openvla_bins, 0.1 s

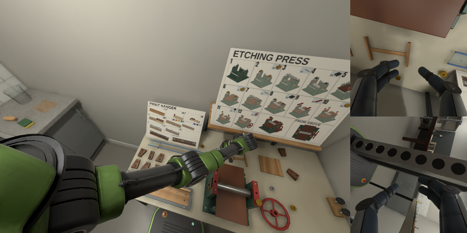R 300 721 636, -92 39 8, -20 -29 -93, 39, tips 0 -29 145, 12 28 146, -12 28 146. L 328 237 845, 17 50 85, -98 -3 21, 40, tips 0 29 145, 12 -28 146, -12 -28 146. Base. Camera 1776, 0 -64 -77

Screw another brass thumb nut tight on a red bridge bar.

128 128 128 128 128 128 80 128 128 128 128 128 128 128 128 128 121 126 135 131 140 153 79 128 128 128 128 128 128 128 128 128 128 128 128
